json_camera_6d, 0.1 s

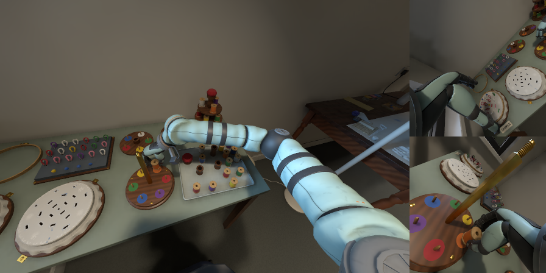R -188 101 520, -9 70 71, -99 -11 -3, 19, tips 12 22 104, 21 55 105, 5 53 105. L -501 113 80, -9 70 70, 33 69 -65, 81, tips 13 10 103, 18 -89 104, 3 -90 105. Base. Head -20 31. Camera 519, 9 -70 -71
{"right": {"position": [-0.188, 0.101, 0.520], "rotation": [-0.057, 0.707, -0.705, -0.994, -0.106, -0.026], "gripper": 0.019, "thumb": [0.012, 0.022, 0.104], "index": [0.021, 0.055, 0.105], "middle": [0.005, 0.053, 0.105]}, "left": {"position": [-0.501, 0.113, 0.080], "rotation": [0.942, -0.174, 0.288, 0.326, 0.688, -0.649], "gripper": 0.081, "thumb": [0.013, 0.010, 0.103], "index": [0.018, -0.089, 0.104], "middle": [0.003, -0.090, 0.105]}, "base": [0.000, 0.000, 0.000], "head": [-0.346, 0.546]}

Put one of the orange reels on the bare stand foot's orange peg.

{"right": {"position": [-0.189, 0.105, 0.523], "rotation": [-0.057, 0.707, -0.705, -0.994, -0.107, -0.026], "gripper": 0.005, "thumb": [0.015, 0.038, 0.100], "index": [0.019, 0.045, 0.102], "middle": [0.005, 0.048, 0.103]}, "left": {"position": [-0.501, 0.113, 0.080], "rotation": [0.942, -0.174, 0.288, 0.326, 0.687, -0.649], "gripper": 0.081, "thumb": [0.013, 0.010, 0.103], "index": [0.018, -0.089, 0.104], "middle": [0.003, -0.090, 0.105]}, "base": [0.000, 0.000, 0.000], "head": [-0.345, 0.546]}
